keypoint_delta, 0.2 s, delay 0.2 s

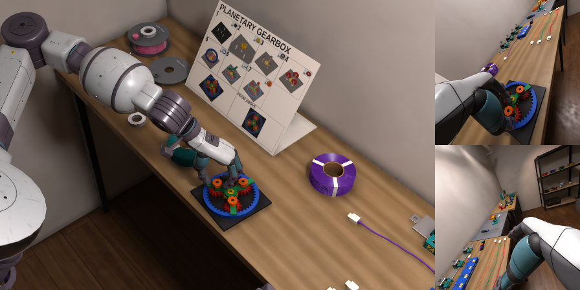R 219 869 325, 65 62 43, 54 2 -84, 119, tips 21 -14 152, 30 130 154, 6 130 155. L 3 1086 907, 0 100 0, -100 0 5, 31, tips 22 -32 153, 34 -84 154, 9 -84 155. Base. Camera 1143, 0 72 69, 100 0 0

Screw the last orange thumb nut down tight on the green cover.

R500500500t500500500m500500500 L499500498508501465494500538t500499500i500500500m500500500 B500500500
